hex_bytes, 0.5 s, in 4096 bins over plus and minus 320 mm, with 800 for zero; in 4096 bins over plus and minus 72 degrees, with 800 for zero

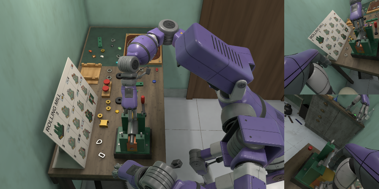R -44 922 717, 1 100 0, -2 0 -100, 37, tips 15 22 124, 23 74 125, 6 73 124, -10 43 57. L -29 823 364, 0 100 0, 75 0 -66, 96, tips 15 12 123, 21 -106 124, 4 -106 125, -13 -107 122. Base. Camera 1095, 0 74 67, 100 1 0

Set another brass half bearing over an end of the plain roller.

8027FF7808008008007F780080080080081280680780F8058007FE825800800800800800800000800800800800800800800800800800800800800800800
